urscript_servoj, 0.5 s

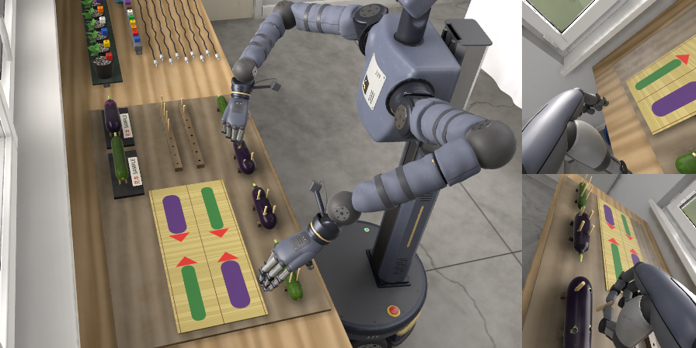R joints 68 47 -86 108 83 -43 -17, 478 -75 861, 3 6 -100, 29 95 7, 0, tips 17 35 106, 19 54 108, 7 43 70, -10 41 62, -21 40 57. L joints 7 122 -35 116 79 -22 46, 430 511 972, 0 0 -100, -97 -22 0, 96, tips 15 12 123, 21 -106 124, 4 -106 125, -13 -107 122, -28 -104 102. Torso joints 679. Base. Camera 653 1295 2042, -13 -71 -69, -99 12 6
servoj([1.1881, 0.8194, -1.4972, 1.8839, 1.4406, -0.7576, -0.2899]) # right
rq_move(255) # right
set_thumb([0.017, 0.035, 0.106]) # right
set_index([0.019, 0.054, 0.108]) # right
set_middle([0.007, 0.043, 0.070]) # right
set_ring([-0.010, 0.041, 0.062]) # right
set_little([-0.021, 0.040, 0.057]) # right
servoj([0.1155, 2.1208, -0.6180, 2.0171, 1.3742, -0.3887, 0.8111]) # left
rq_move(0) # left
set_thumb([0.015, 0.012, 0.123]) # left
set_index([0.021, -0.106, 0.124]) # left
set_middle([0.004, -0.106, 0.125]) # left
set_ring([-0.013, -0.107, 0.122]) # left
set_little([-0.028, -0.104, 0.102]) # left
set_torso([0.679])
set_base([0.000, 0.000, 0.0000])

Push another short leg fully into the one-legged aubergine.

servoj([1.1728, 0.7996, -1.5076, 1.9209, 1.4253, -0.7619, -0.3049]) # right
set_thumb([0.018, 0.037, 0.106]) # right
set_index([0.019, 0.053, 0.107]) # right
servoj([0.1155, 2.1206, -0.6179, 2.0167, 1.3751, -0.3882, 0.8103]) # left
set_base([0.000, 0.000, 0.0001])
